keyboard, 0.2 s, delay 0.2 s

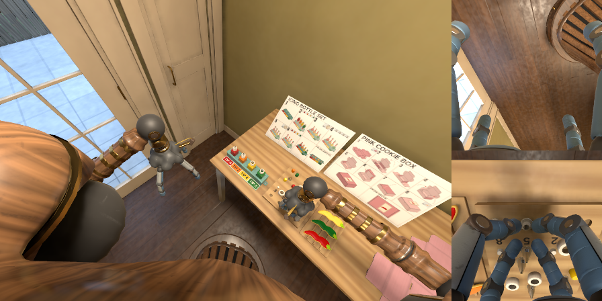R 333 874 235, 0 100 1, 3 -1 100, 28, tips 0 -24 179, 24 -1 179, 0 24 179, -24 0 179. L -230 667 344, 0 100 -1, 96 0 -29, 195, tips 0 110 179, 110 0 179, 0 -110 179, -110 0 179. Base. Camera 935, 0 83 56, 100 0 0

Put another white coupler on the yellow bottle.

R> f1
